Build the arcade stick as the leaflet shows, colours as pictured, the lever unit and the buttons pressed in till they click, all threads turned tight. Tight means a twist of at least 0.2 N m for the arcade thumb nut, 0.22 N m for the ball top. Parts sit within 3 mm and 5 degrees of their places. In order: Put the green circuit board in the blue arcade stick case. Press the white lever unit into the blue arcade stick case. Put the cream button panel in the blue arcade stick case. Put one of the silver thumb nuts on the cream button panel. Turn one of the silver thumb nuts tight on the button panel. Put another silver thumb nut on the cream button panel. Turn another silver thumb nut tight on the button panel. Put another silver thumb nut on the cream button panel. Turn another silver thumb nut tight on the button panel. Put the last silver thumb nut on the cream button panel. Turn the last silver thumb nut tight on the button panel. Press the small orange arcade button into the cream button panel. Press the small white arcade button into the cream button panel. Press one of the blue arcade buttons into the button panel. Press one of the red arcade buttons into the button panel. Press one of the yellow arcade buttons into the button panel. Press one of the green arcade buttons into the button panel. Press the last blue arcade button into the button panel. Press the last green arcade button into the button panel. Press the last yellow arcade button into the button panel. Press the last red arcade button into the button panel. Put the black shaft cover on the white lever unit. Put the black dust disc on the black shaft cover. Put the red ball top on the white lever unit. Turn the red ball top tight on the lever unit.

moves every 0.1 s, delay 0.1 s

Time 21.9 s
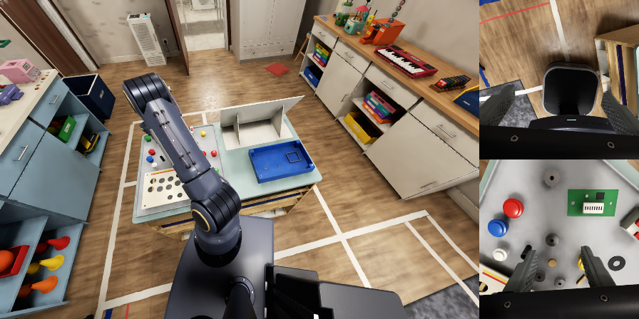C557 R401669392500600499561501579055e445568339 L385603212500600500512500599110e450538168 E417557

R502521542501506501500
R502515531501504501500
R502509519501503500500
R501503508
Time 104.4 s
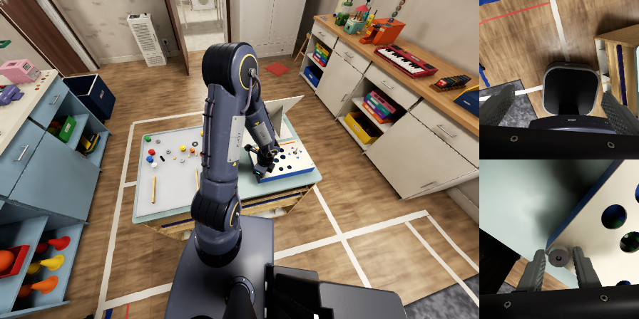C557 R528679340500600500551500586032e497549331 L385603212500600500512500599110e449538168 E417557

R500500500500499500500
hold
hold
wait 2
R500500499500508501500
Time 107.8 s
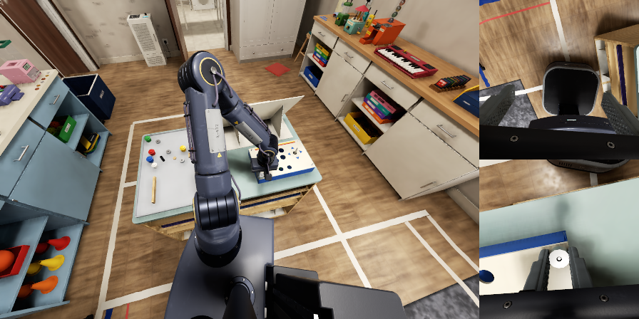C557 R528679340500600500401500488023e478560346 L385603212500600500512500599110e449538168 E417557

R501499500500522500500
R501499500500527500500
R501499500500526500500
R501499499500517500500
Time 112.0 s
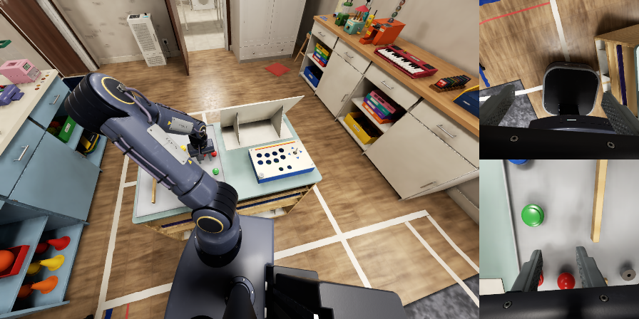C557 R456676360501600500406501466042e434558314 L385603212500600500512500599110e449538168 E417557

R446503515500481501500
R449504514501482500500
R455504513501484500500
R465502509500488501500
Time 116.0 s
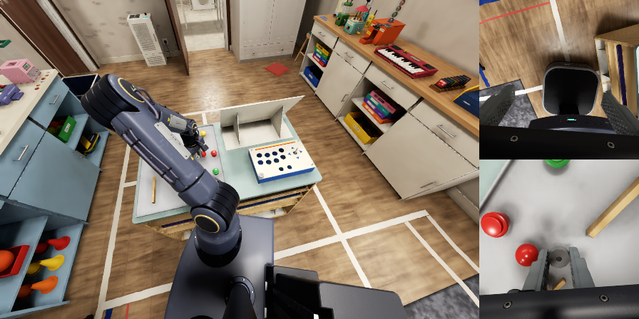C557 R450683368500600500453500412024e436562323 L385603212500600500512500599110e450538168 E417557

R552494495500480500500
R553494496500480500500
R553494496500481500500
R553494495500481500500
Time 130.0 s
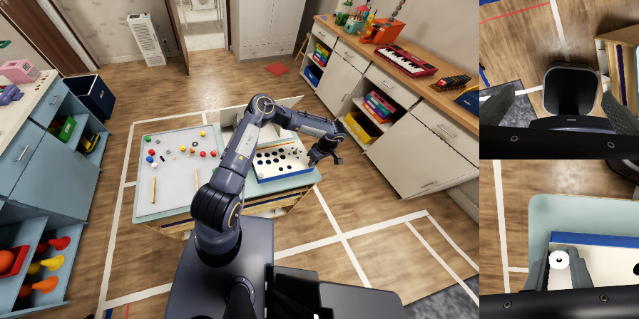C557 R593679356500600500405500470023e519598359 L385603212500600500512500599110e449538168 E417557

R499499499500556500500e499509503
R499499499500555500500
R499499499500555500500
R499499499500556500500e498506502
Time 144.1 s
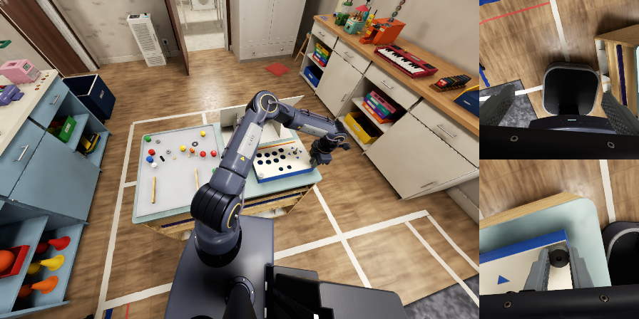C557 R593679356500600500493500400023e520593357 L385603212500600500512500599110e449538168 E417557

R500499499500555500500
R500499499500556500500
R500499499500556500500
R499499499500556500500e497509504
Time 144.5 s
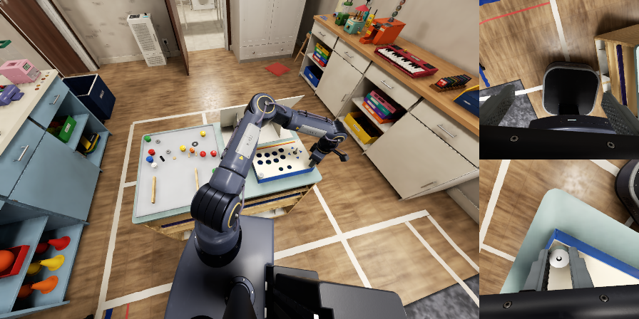C557 R593679356500600500424500435023e519596358 L385603212500600500512500599110e449538168 E417557

R499499499500556500500
R499499499500557501500
R499499499500556501500e500508502
R499499499500557500500
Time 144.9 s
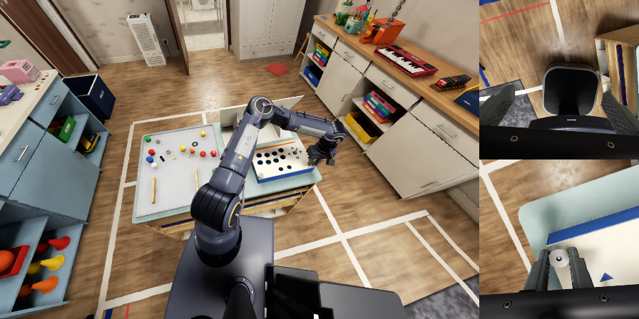C557 R593679356500600500400500510023e518600360 L385603212500600500512500599110e449538168 E417557

R499499499500555500500
R499499499500556501500e498508502
R499499499500555501500
R499499499500552501511
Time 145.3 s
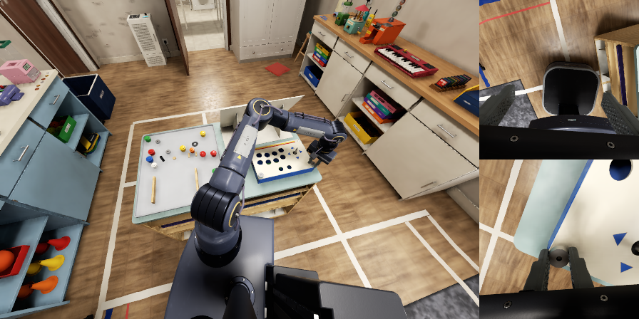C557 R593679356500600500437500578023e517602360 L385602212500600500512500599110e449538168 E417557

R499499499500535501500
R499499499500516500500
R499499499500504500500
hold
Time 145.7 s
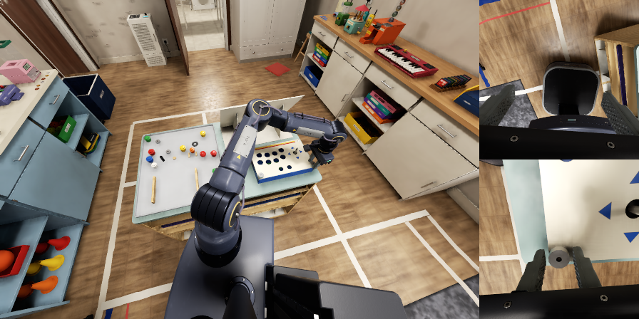C557 R593679356500600500475500597034e517604361 L385602212500600500512500599110e449538168 E417557

hold
hold
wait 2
R500499499500478500500e500500500
R500499499500455500500
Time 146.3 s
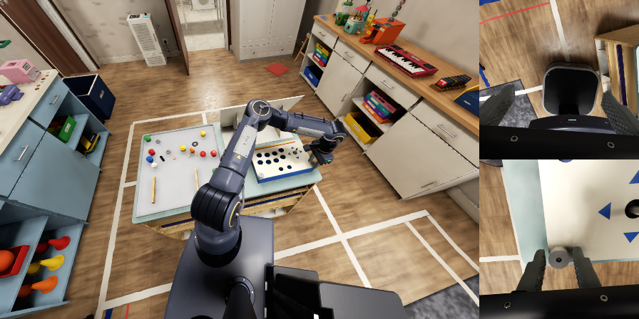C557 R593679356500600500473500596034e517604361 L385602212500600500512500599110e449538168 E417557

R500499499500444500500
R500499500501445500500e501496499
R500499499501444500500
R500500499500443500500
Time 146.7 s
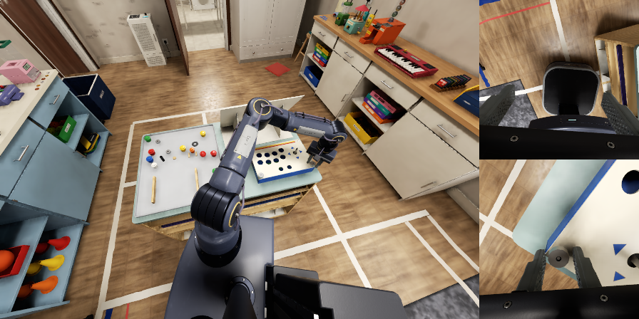C557 R593679356500600500413500550034e517602360 L385603212500600500512500599110e449538168 E417557

R500499499500443500500
R500499500500445500500e501494498
R500499499500444500500
R500500499500444500500
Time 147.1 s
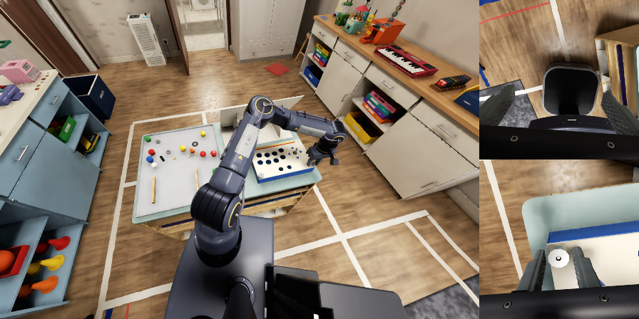C557 R593679356500600500404500472034e518599360 L385603212500600500512500599110e449538168 E417557

R500499499501444500500e502493497
R500499499501444500500
R500499499500444500500
R500499499500443500500
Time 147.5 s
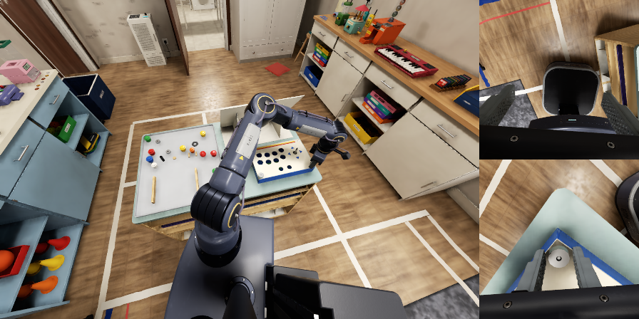C557 R593679356500600500454500411034e519596358 L385602212500600500512500599110e449538168 E417557

R500499499500444500500e502493497
R500499499500444499500
R499499499500445500500
R500499499500444500500
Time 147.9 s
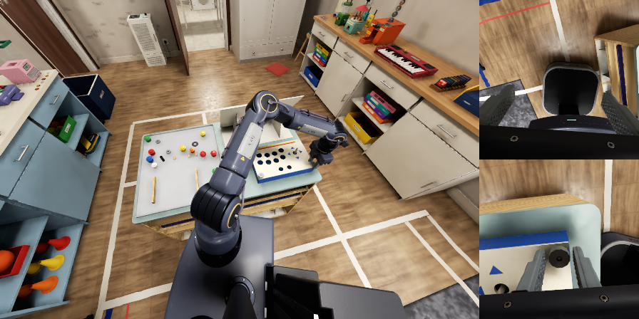C557 R593679356500600500532500405034e520593357 L385603212500600500512500599110e449538168 E417557

R500499499500444500500e503493496
R499499499500444500500
R500499499500443500500
R501499499500443500500
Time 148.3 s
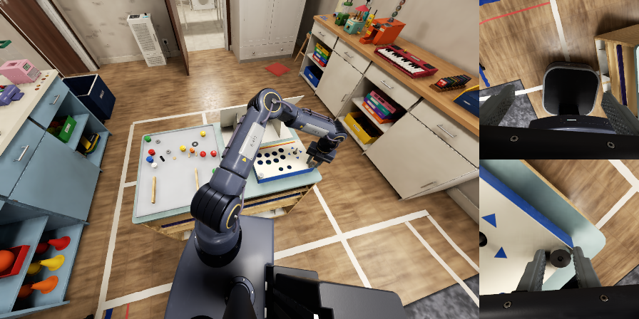C557 R593679356500600500590500457034e522590355 L385603212500600500512500599110e449538168 E417557

R500499499500444500500e503493495
R500499499501445500500
R499499500501445500500
R500499499500447500466
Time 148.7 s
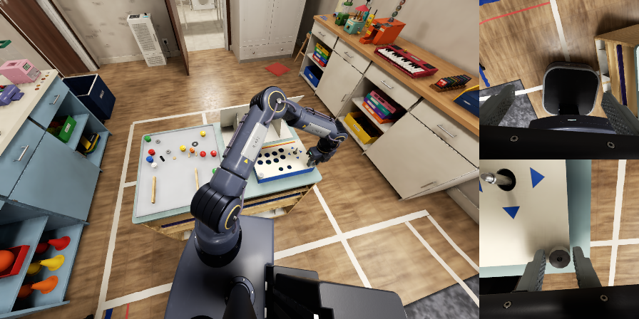C557 R593679356499600500594500535034e523586352 L385603212500600500512500599110e449538168 E417557

R500499499500466499500
R500499499500485500500
hold
hold
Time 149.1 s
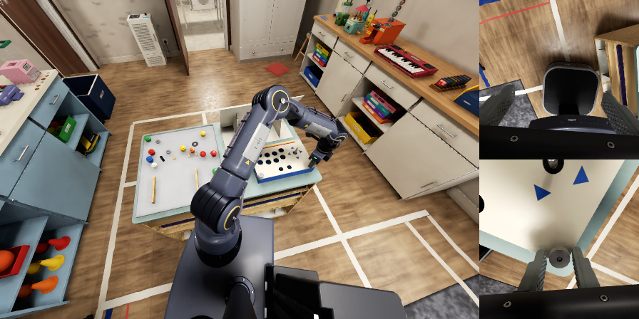C557 R593679356500600500571500571026e525583350 L385603212500600500512500599110e449538168 E417557

hold
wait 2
R500499499500508500500
R500499499500518500500
R500499499500534500500e496507506
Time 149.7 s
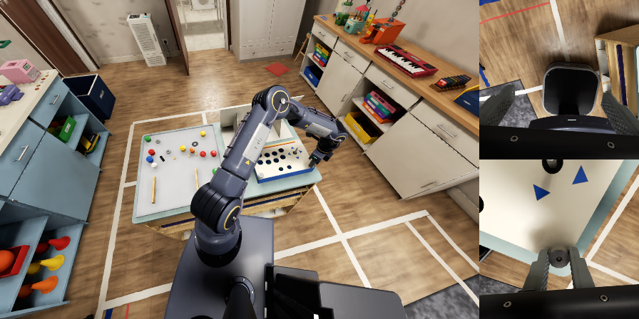C557 R593679356500600500573500568025e525583350 L385603212500600500512500599110e449538168 E417557

R500499499500546500500
R500499499500552500500
R500499499500555500500
R499499499500555500500
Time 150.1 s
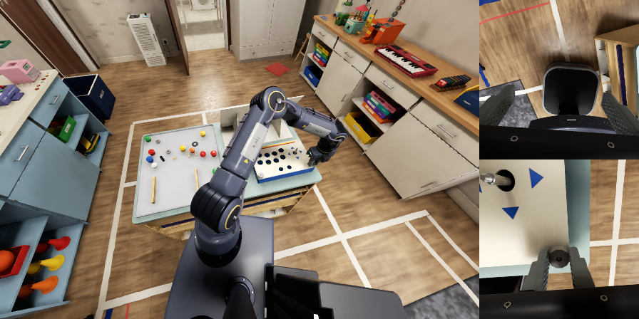C557 R593679356500600500599500515025e523586352 L385603212500600500512500599110e449538168 E417557

R499499499500556500500e495510507
R499499499500554500500
R499499499500554500500
R499499499500554500500
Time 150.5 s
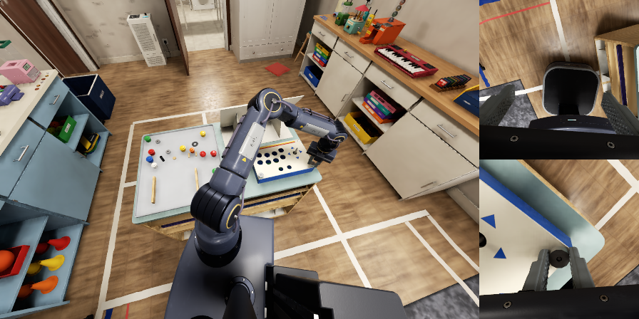C557 R593679356500600500580500440025e521590355 L385603212500600500512500599110e449538168 E417557

R499499499500555500500e496511506
R499499499500555501500
R499499500500556501500
R499499500500555500500
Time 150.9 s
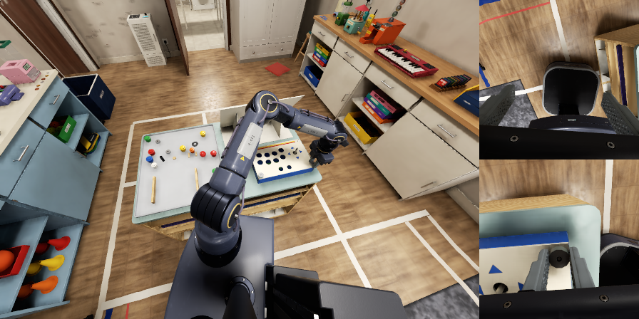C557 R593679356500600500514500401025e520593357 L385602212500600500512500599110e449538168 E417557

R499499500500555500500
R499499500500554500500e497511505
R499499500500555501500
R499499500500555501500
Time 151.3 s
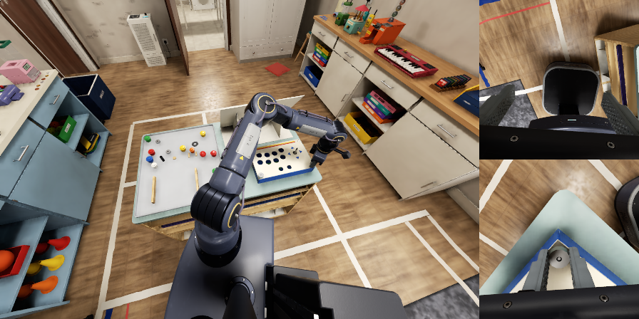C557 R593679356500600500440500420025e519597359 L385603212500600500512500599110e449538168 E417557

R499499500500554500500
R499499500500544500500
R499499500501534500500e499506502
R499499500501529500500
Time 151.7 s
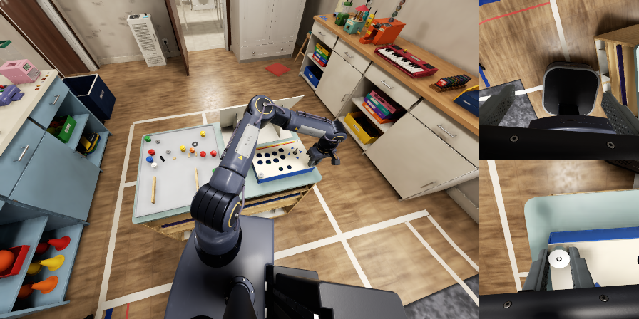C557 R593679356500600500402500480025e518599359 L385603212500600500512500599110e449538168 E417557

R499499500500525500500
R499499500500517500500
hold
hold
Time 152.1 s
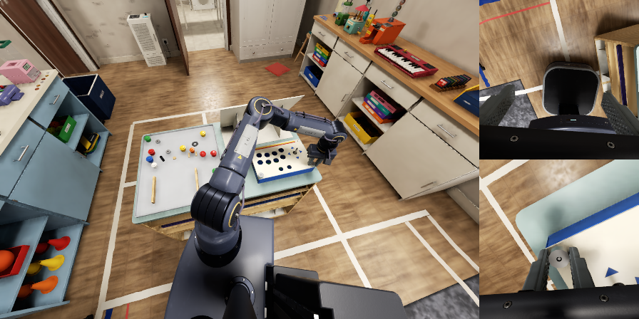C557 R593679356500600500401500515025e518601360 L385602212500600500512500599110e449538168 E417557

hold
R500499500500511500500
R500499500500522500500
R500499500501526500500
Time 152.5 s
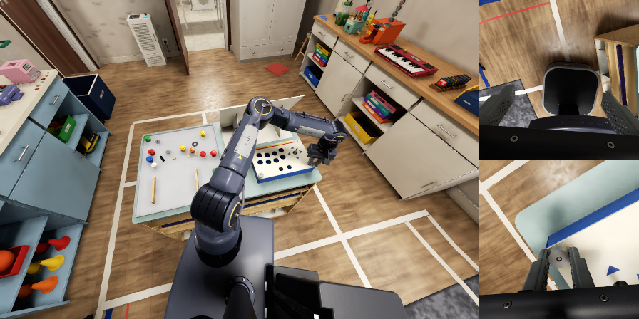C557 R593679356500600500403500522025e518601360 L385602212500600500512500599110e449538168 E417557

R499499500501526500500
R499499500500517500500
R499499500500507500500
hold
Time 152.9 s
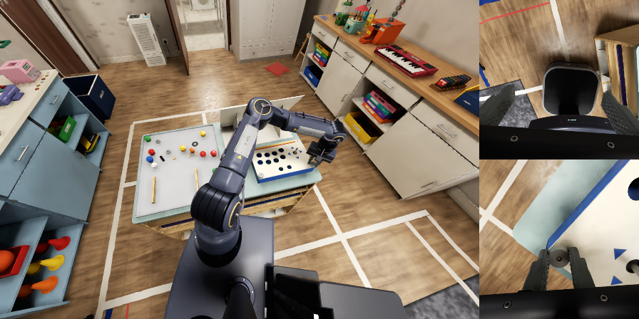C557 R593679356500600500415500552025e517601360 L385602212500600500512500599110e449538168 E417557

hold
R499499500500505500500
R499499500500509501500e500504501
R499499499500507501500
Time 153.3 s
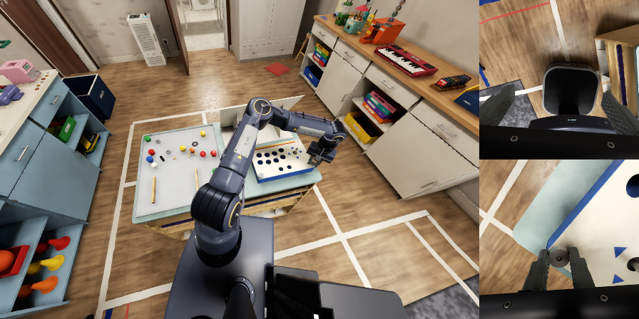C557 R593679356500600500417500555025e517602360 L385602212500600500512500599110e449538168 E417557

R499499499
hold
hold
R499499499501506500500
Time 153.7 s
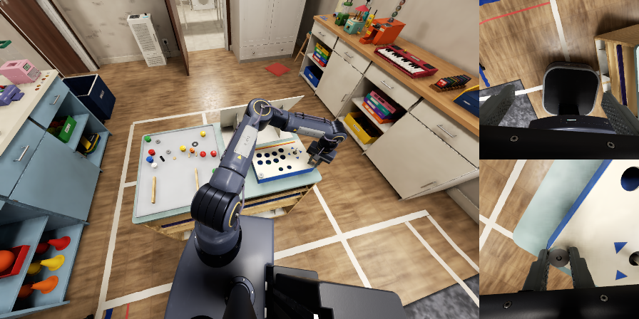C557 R593679356500600500420500560025e518603361 L385603212500600500512500599110e449538168 E417557

R499499499501513500500
R499499499500516500500
R499499500500515500500
R499499500500510500500
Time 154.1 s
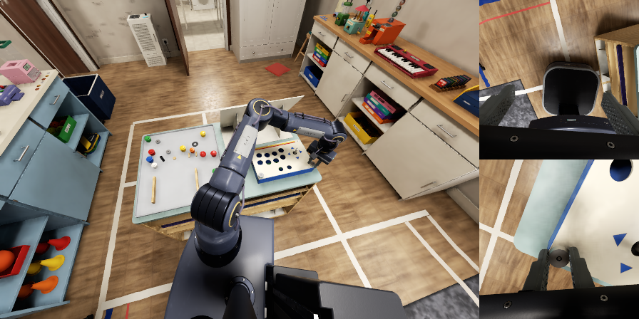C557 R593679356500600500432500573024e517603361 L385603212500600500512500599110e449538168 E417557

hold
hold
R499499500500510501500
R499499499500521501500
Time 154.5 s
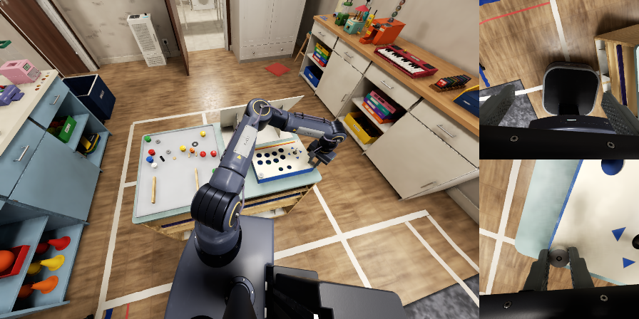C557 R593679356500600500438500578024e517603361 L385603212500600500512500599110e449538168 E417557

R499499500501526500500e500504501
R499499500501526500500
R499499500500518500500
hold
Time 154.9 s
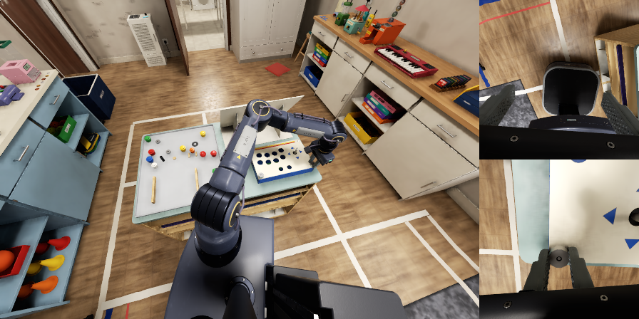C557 R593679356500600500468500595023e517604361 L385603212500600500512500599110e449538168 E417557

R500499499500496500500
hold
hold
hold
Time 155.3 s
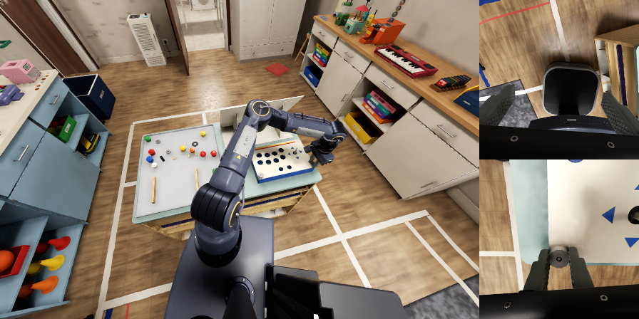C557 R593679356500600500467500594023e517604361 L385603212500600500512500599110e449538168 E417557

hold
R500499500500502500500
R500499500500505500500
R500499499501505500500
R500499499501504500500
hold
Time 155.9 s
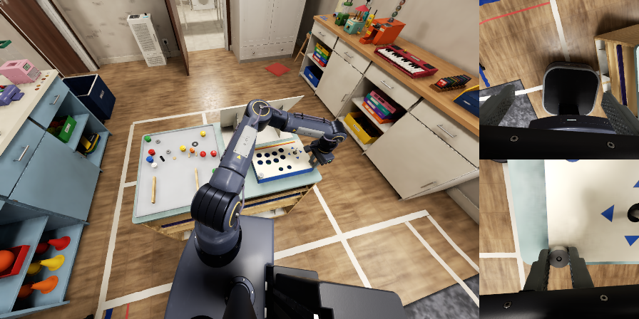C557 R593679356500600500469500595023e517604361 L385603212500600500512500599110e449538168 E417557

hold
R500499499500502500515
hold
hold
hold
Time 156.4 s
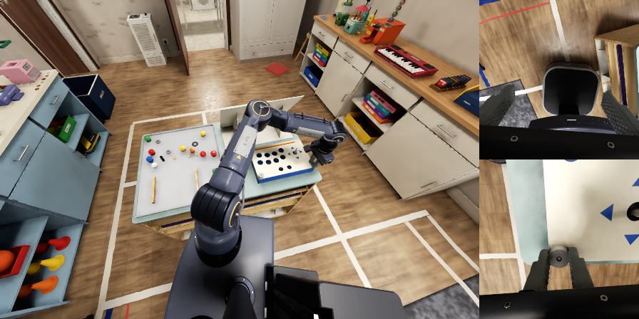C557 R593679356500600500471500596023e517604361 L385603212500600500512500599110e449538168 E417557

hold
hold
hold
hold
R500493499
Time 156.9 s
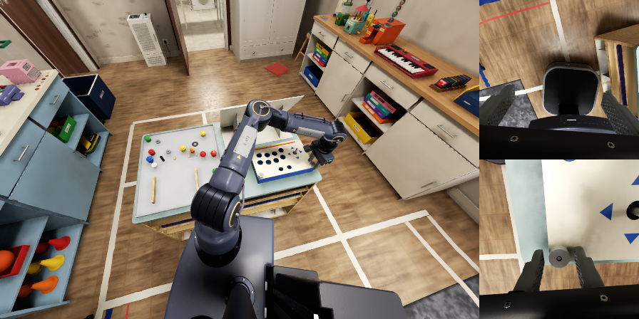C557 R593679356500600500472500596038e517604361 L385603212500600500512500599110e449538168 E417557

R499485499500499500504
R495478497500498500500
R489477493500496500500
R478484487500491500500e479485504
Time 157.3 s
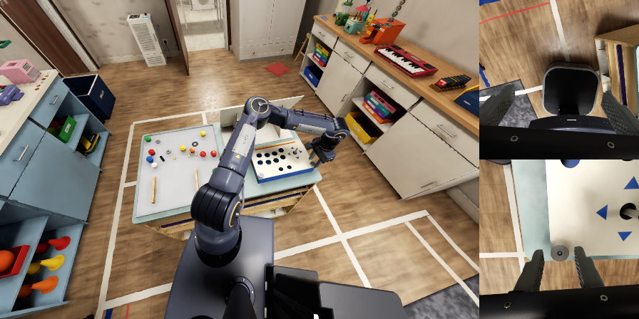C557 R592673356500600500470500595041e516601361 L385603212500600500512500599110e449538168 E417557

R467493481500487500500
R457499476500484500500
R453499473500482500500
R451499472500481500500
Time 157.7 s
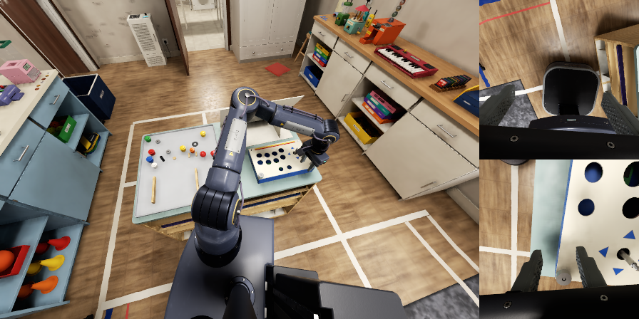C557 R578670348501600500452500588042e505593362 L385603212500600500512500599110e449538168 E417557

R451500472500481501500e466478497
R451500473499481501500
R452500475499481500500
R451500479500481500500
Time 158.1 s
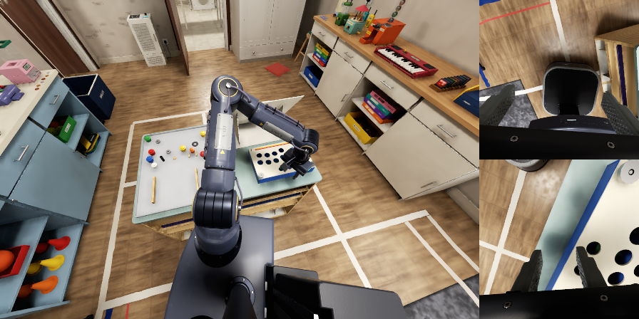C557 R557670337500600500430500571042e491583361 L385603212500600500512500599110e449538168 E417557

R450500485500481500500
R450501492499481501500e460479484
R449502498499481501500e457481481
R450502504500481500500e455483478
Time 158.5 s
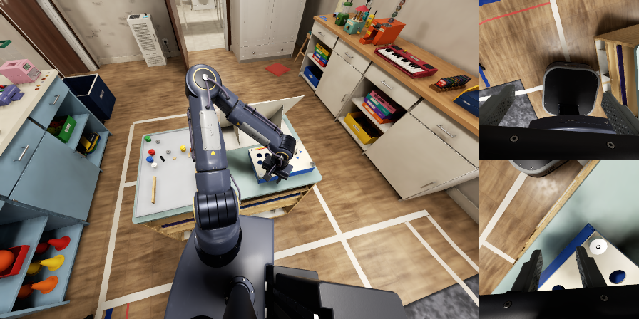C557 R537671332500600500413500550042e476572355 L385603212500600500512500599110e449538168 E417557

R449502510500481500500
R450502515500481500500
R448503520500481501500
R448503521500481501500
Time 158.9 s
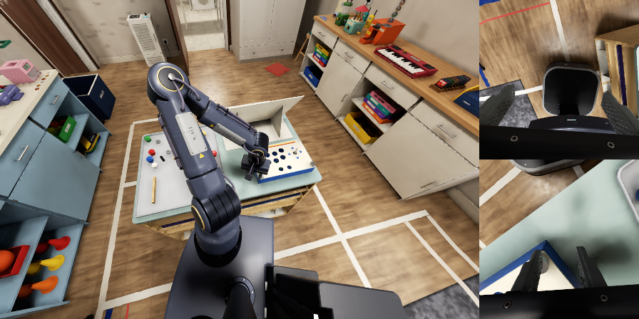C557 R515672337501600500403501524042e456566344 L385603212500600500512500599110e449538168 E417557

R449503521500481501500e455501466
R449503521500481500500e459503465
R449503521500481500500e464503465
R448502522500481501500e470503466
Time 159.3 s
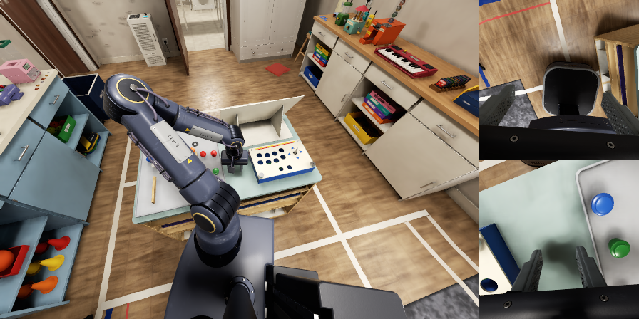C557 R494673346501600500400501496042e438565330 L385603212500600500512500599110e449538168 E417557

R449502521500481501500
R448503521500481501500
R449503521501481501500
R449503521501481501500
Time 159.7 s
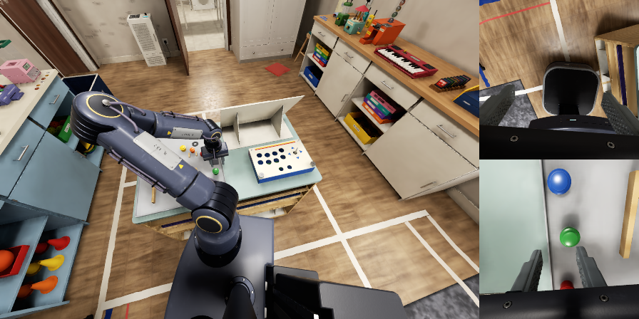C557 R472674355501600500405500470042e426567316 L385603212500600500512500599110e450538168 E417557

R448502521500480500500e484510482
R449502521500481500500e485512486
R449503521500481501500e487513491
R448503522500481501500
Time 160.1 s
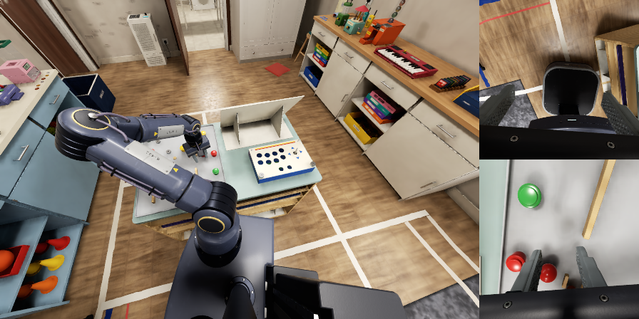C557 R451676364501600500417501445042e420571309 L385603212500600500512500599110e450538168 E417557

R449502522500481501500
R449502521500481501500
R450502521501481501500
R449502521501481500500e491519504
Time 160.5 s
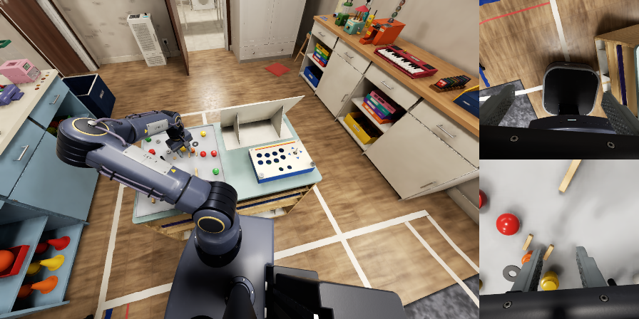C557 R429677373500600500435500424042e416576308 L385603212500600500512500599110e450538168 E417557

R450502521500481500500e492521507
R451503520500482501500e493522510
R458502518500484501500
R468501513501488501500
